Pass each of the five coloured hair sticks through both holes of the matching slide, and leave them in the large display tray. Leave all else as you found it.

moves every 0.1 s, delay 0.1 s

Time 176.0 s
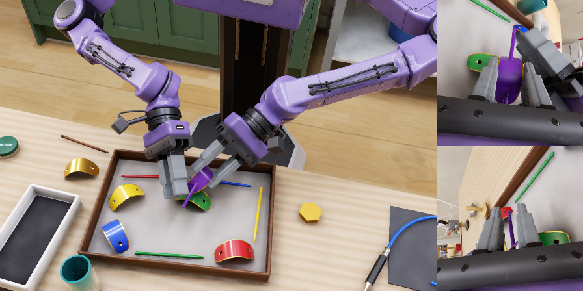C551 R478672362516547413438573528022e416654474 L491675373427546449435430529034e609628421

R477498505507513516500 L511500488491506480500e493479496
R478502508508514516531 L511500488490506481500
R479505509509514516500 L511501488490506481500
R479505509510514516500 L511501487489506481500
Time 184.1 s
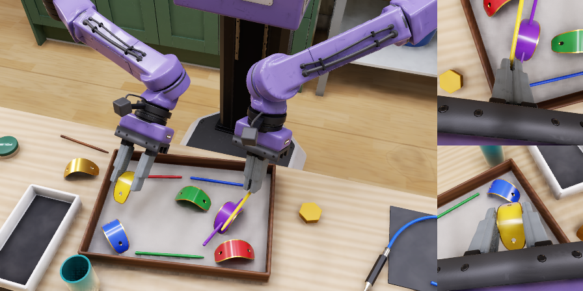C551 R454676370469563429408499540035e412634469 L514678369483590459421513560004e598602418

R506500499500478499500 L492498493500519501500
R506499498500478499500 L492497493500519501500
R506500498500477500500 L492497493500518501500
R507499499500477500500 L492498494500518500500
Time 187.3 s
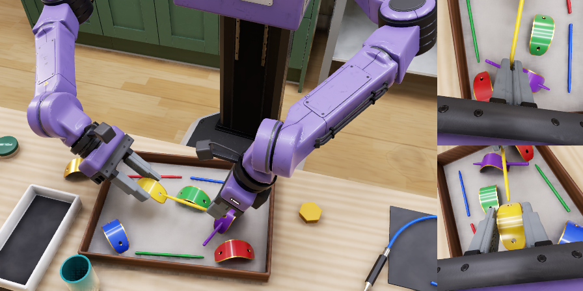C551 R467676368572562470462500407035e415637468 L496677356456590506537512592004e580614410

L482499507
L479500509
L477500509
L478500509500500501500
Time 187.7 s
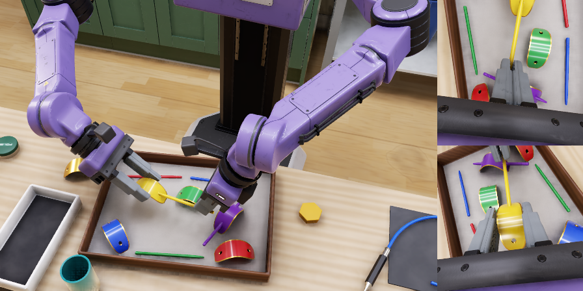C551 R467676368572562470462500407035e415637468 L490677359457590506537512592004e576614410

L480500508
L481500509
L481500508
L481500508
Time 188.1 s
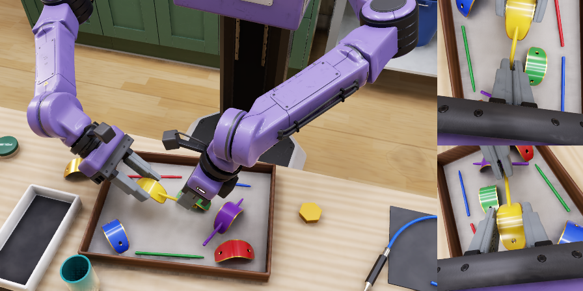C551 R467676368572562470462500407035e415637468 L482677362456590506537512592005e572614410

L482500507
L485500507
L489500505
L494500503
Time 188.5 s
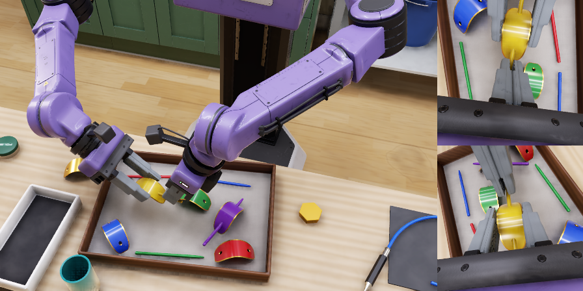C551 R467676368572562470462500407035e415637468 L475677365456590506537512592005e567614410

hold
hold
hold
L500500500500500500517
hold
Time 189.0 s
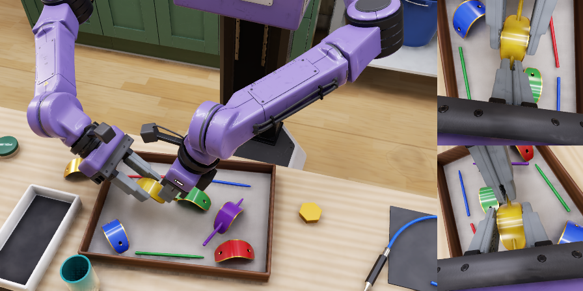C551 R467676368572562471462500407035e415637468 L474677366456589506537512592005e566614410

hold
hold
L506496497501499501500
L516491490503496503500
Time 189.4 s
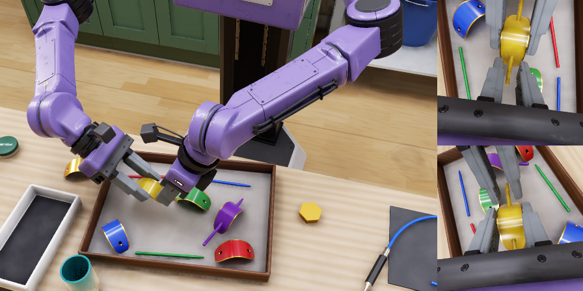C551 R467676368572562470462500407035e415637468 L474677365456589506537512592022e566614410

R500505500 L526488483504493507500
R501514500 L533490477506490510500
R501521500 L534496475507488512500
R500524500 L532502475507486513500
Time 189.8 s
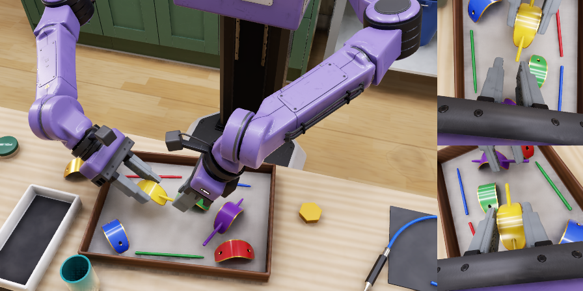C551 R467680368572562470462500407035e416639468 L485673358445584506525509597022e577616410

R500521500 L528508477506487513524
R500516500 L525510479505488512500
R500509500 L521510482504490510500
R500505501 L515509487503492507500
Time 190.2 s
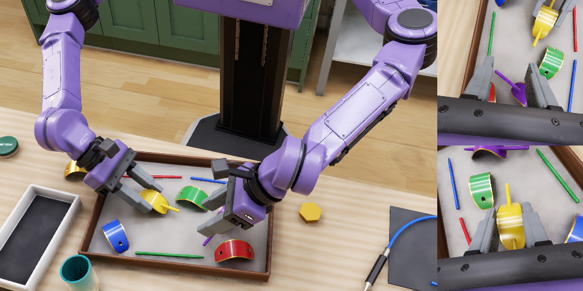C551 R467686368572562470462500407035e418641467 L494676350434575503510505599046e584621411

R500502501500500500513 L509505492501495505500
L504503497
L501500499
R500499500
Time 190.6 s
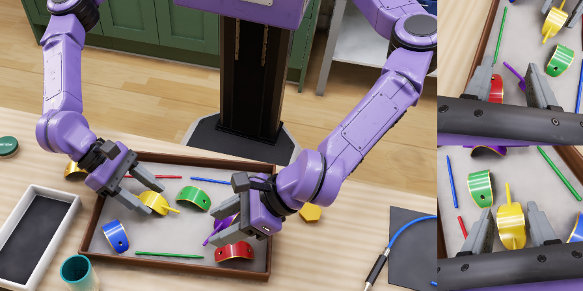C551 R467687368572562471462500407048e418642467 L497678348429571500504503600046e588625411

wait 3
R500491500 L501500499501499501500
R500483500 L503500497
R500479500 L506500495501498503500
R501482502 L507500495501497503500
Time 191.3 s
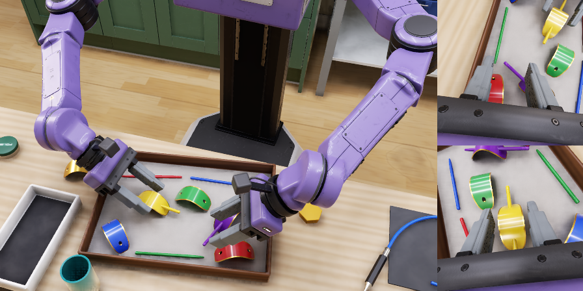C551 R467684368572562470462500407048e417641467 L497678347429570500503503600046e588625411

R505487508501496501500 L508501494501496504500
R510491516501491502500 L507501494501496504500
R516496526501485504500 L507502493500496504500
R520497532501482505471 L507503493500496504500
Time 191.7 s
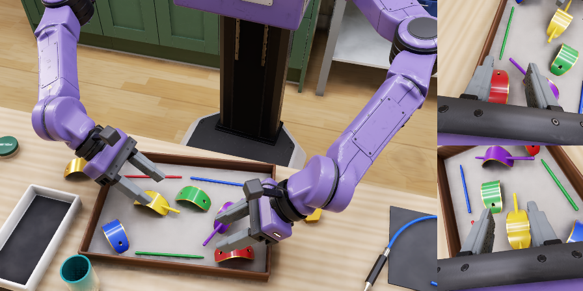C551 R469679372573564476468500405048e415637468 L500678345425567497498501600046e591627412

R522500534501481505500 L507503494501497504500
R520503532501482505500 L507502495501497504500
R516504525501485504500 L505502496
R511503518501489503500 L503502497500498501500
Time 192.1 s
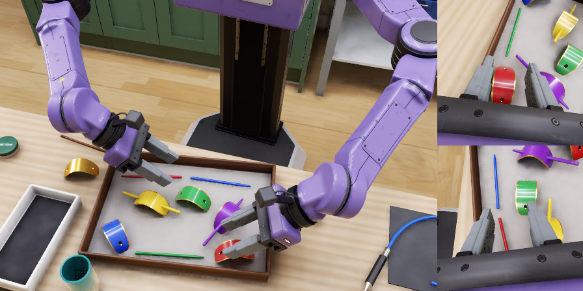C551 R476679382573568491488500401042e414636468 L502679343423563495494500600046e592629413

R506502510 L502501498500499501500
hold
hold
hold
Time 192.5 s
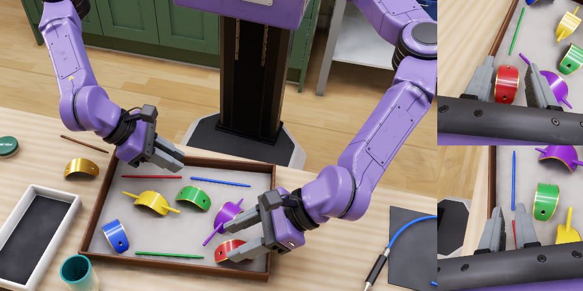C551 R479680387571570498498500400019e414635468 L503680342422562494492500600046e593630413

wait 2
R500508500 L500505501
R500516500 L500511501
R500523500 L499517500
R500523499 L499517499
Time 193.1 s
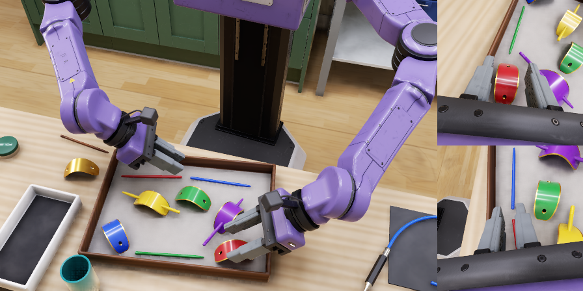C551 R479683387571570499498500400019e415636468 L503681342422562494492500600046e593631413

R500520500 L499514500
R500513500 L500510501
R500506500
hold
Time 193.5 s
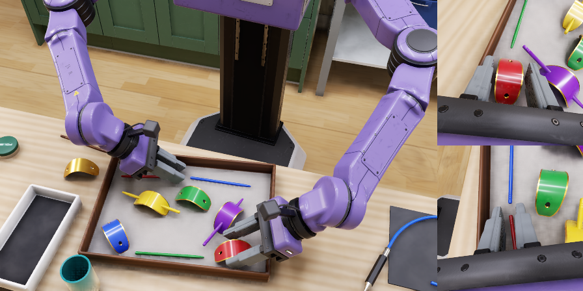C551 R479690387571570499498500400019e416640468 L503687342422562494492500600046e591633413

hold
R499501500500500500482 L500500500500500500460
L500500500500500500460
L500500500500500500460
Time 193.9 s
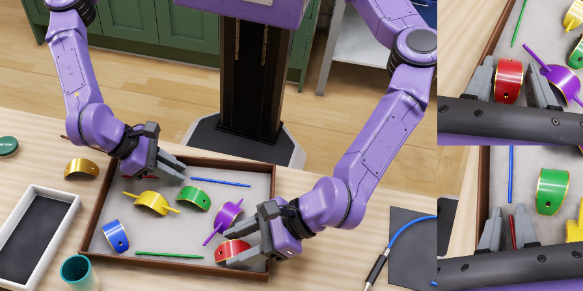C551 R479690387571570498498500400017e417640468 L503687342422562494492500600040e591634413

hold
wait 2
R500492501 L500491500
R499482500500501500500 L500481500
R495472499501504500500 L498472501501499500500
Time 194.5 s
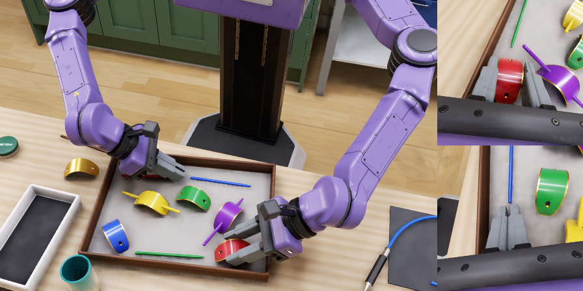C551 R479689387571570498498500400005e416640468 L503686342422562494492500600034e592633413

R490469497503509500500 L496470504503498500500
R483474495505514499500 L494477506505496500500
R479482493507518499500 L492486508507496501500
R477489492507521498500 L491494508508495501500
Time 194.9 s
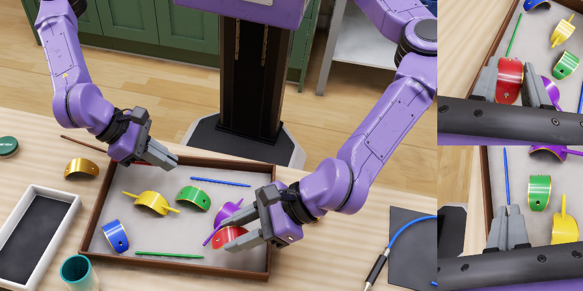C551 R475679386571570492485504401005e412635470 L502676343422562494489496599034e594628413

R477491491507522498500 L491496509508495501500
R477493491507522497500 L491497509507495501500
R478493491507521497500 L491496509507495502500
R479494490507521496500 L491497508507495502500
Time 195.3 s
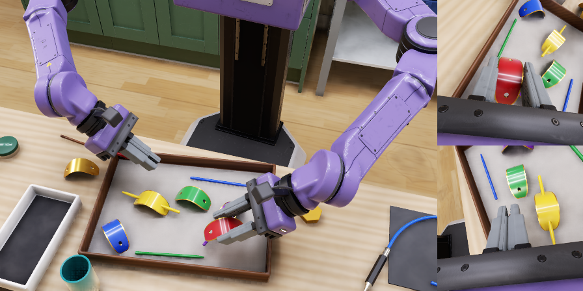C551 R466676382569569479459514410005e407634474 L498675346422562495483486597034e594627413

R481494489506521496500 L491497508508495502500
R481495489506522496500 L491498508508495502500
R482495490505522495500 L491498509508495502500
R482495489505522495500 L491498509507495502500
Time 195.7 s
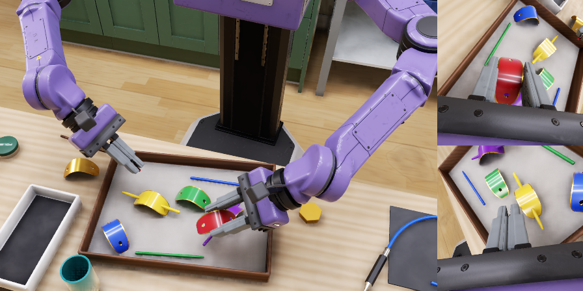C551 R458673378564568465435525429005e402634479 L495674350420560496476474594034e594627413

R483496489505521494500 L491498509507495502500
R484496488505521494500 L491499509507495502500
R485497488504522494500 L492499508507495502500
R486497488504522494500 L491499509507495502500
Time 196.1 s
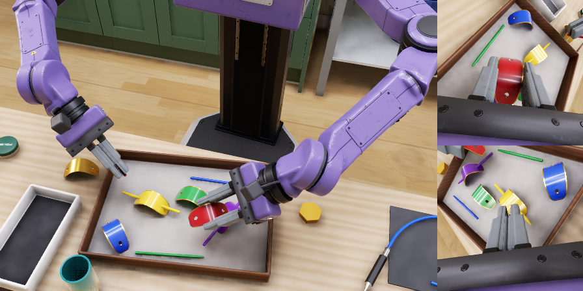C551 R452672374559566454422534448005e400634481 L492673353419559496472467590034e594627413

R486497488503522493500 L491498508507495503500
R487497488503521493500 L491499509507495503500
R487498487502521493500 L491499508507495503500
R489498486501522493500e499502501 L491500509507495503500
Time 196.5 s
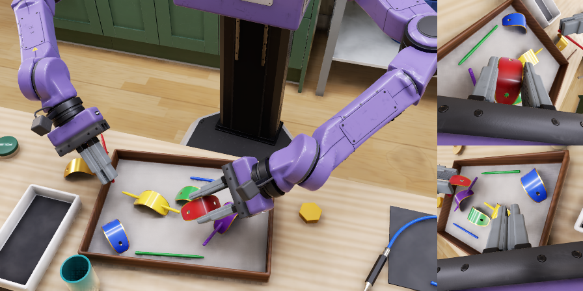C551 R447671369549563440413544475005e398634483 L488673356417556496467457584034e595627413

R490499486501522492500 L491500509507495503500
R491500486501522492500 L492500509507495503500
R490500486500522492500 L492499508507495503500
R491500486500522493500 L491500508507495504500e500500500
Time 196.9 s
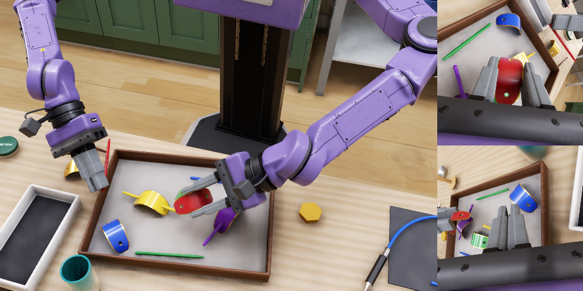C551 R443671364538560430414551497005e398634484 L485673359416554496463449578034e595627414

R492500486499522492500 L491500508507495504500e500499500
R494500485499522492500 L491500509507495504500
R494502485498522492500 L491501508506495504500
R494502484497522493500 L491501508506495504500
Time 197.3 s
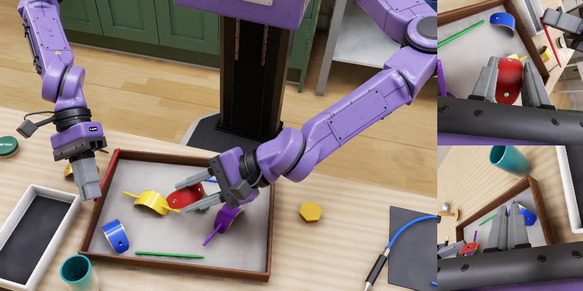C551 R441671359523556421422560520005e399634482 L482673362414550495461440570034e595627414

R495503484497522493500 L491501508506495504500
R495503484497522493500 L491501508507495504500
R497504484496522493500 L491502509507495504500
R497503484495522494500 L491501509507495504500
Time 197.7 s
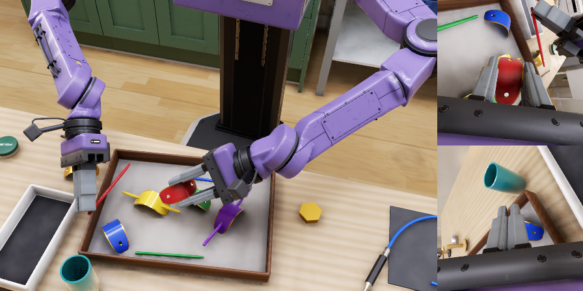C551 R439672353505552415436567537005e403638478 L478674365412546493460433562034e595628414

R498505484495522494500 L491502509506495504500
R498504485495521495500 L492502508505496504500
R500504486496519495500 L493502507505496504500
R500503490497515496500 L494501505504497503500
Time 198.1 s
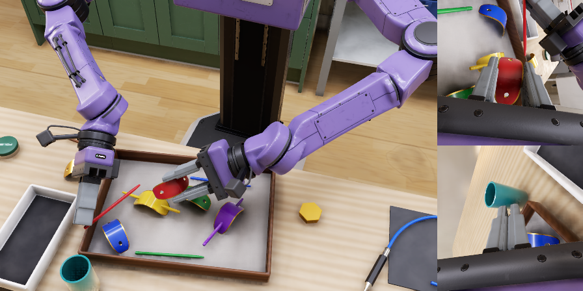C551 R438674347486547413452574547005e411642473 L475675368410542491460426555034e595630414

R500503493498511498500 L496501504503498502500
R499502497499506499500
L499500501500499501500
hold
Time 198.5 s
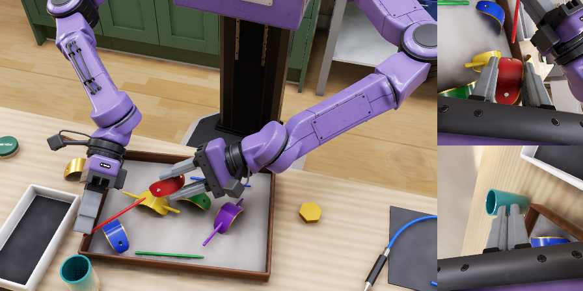C551 R438674345476545414460576551005e417644469 L474675369409540490461424551034e595631414

hold
hold
R504500504
R507500507500501500500
R510500510
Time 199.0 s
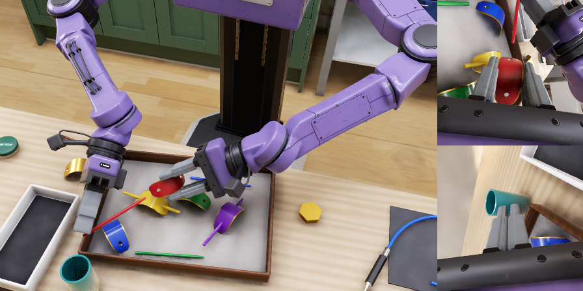C551 R438674345476545414461577551005e417644469 L474675369409540490461424551034e595631414

R511500510
R511500509
R511500508
R513500510e500504501
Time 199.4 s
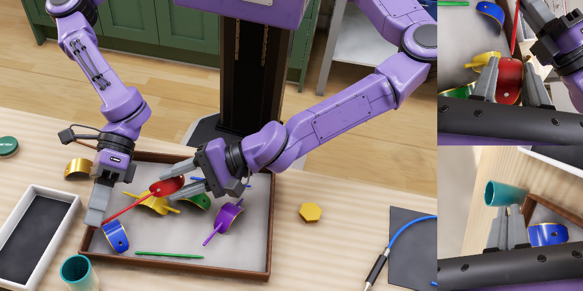C551 R442675349476545414461577551005e416644469 L474675369409540490461424551034e595631414

R515500512
R518500514
R520500515
R520501515
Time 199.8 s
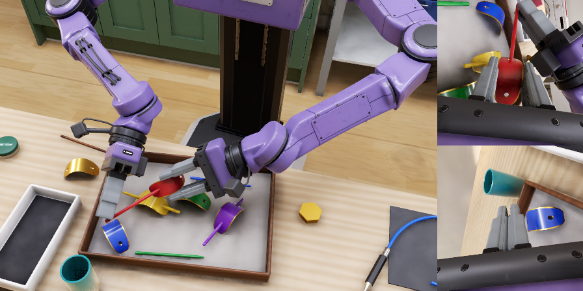C551 R448674353476545414461577551005e415645470 L474675369409540490461424551034e595631414

R518500513
R516500512
R515500512
R515500512
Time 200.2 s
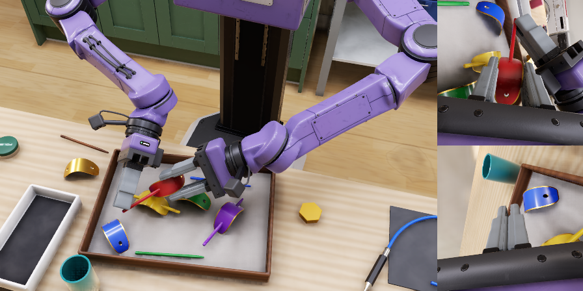C551 R455675358476545414461577551005e415645470 L474675369409540490461424551034e595631414

R514500511
R512500509
R509500506
R505500503
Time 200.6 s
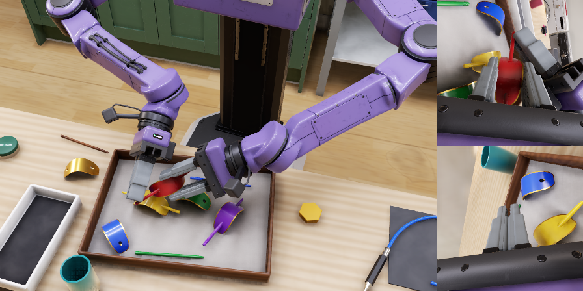C551 R460675362476545414461577551005e416645470 L474675369409540490461424551034e595631414

hold
hold
hold
R500500500500500500517
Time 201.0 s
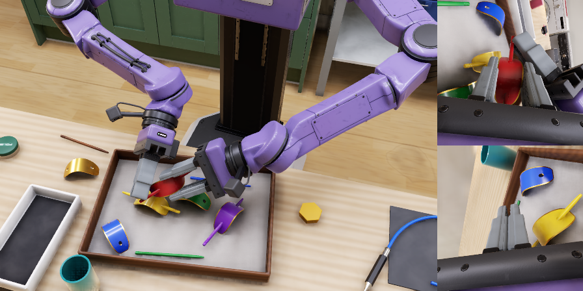C551 R461675362476545414461576551005e416645470 L474675369409540490461424551034e595631414

hold
hold
hold
R498497500501497501500 L500499498498502498500
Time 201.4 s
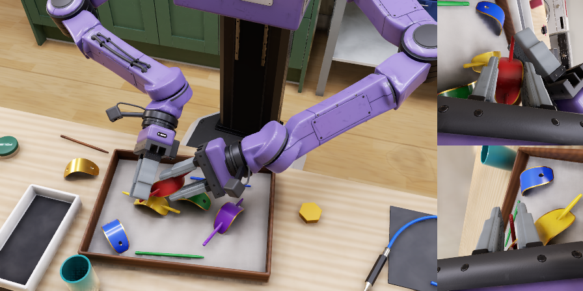C551 R461675362476545414461576551022e416645470 L474675369409540490461424551034e595631414

R494492499503491503500 L500499494494505495500
R490488499504485504500 L499498490490508492500
R489489500504481505500 L498499489487509491500
R492492502504479505500 L498498487485510490500
